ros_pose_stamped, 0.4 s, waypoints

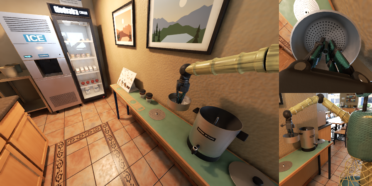R 810 -50 1048, 0 1 -100, 8 -100 -1, 13. Base. Camera 135 31 1453, 81 30 -50, 34 -94 0
pose: {position: {x: 0.8103, y: -0.0504, z: 1.0479}, orientation: {x: -0.999, y: -0.038, z: 0.000, w: 0.003}}
gripper: {position: 0.0129}
base: {forward: 0.0000, left: 0.0000, turn_left: 0.000}

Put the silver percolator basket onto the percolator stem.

pose: {position: {x: 0.7727, y: -0.0765, z: 1.1293}, orientation: {x: -1.000, y: -0.009, z: 0.002, w: 0.002}}
gripper: {position: 0.0000}
base: {forward: 0.0002, left: 0.0000, turn_left: 0.000}
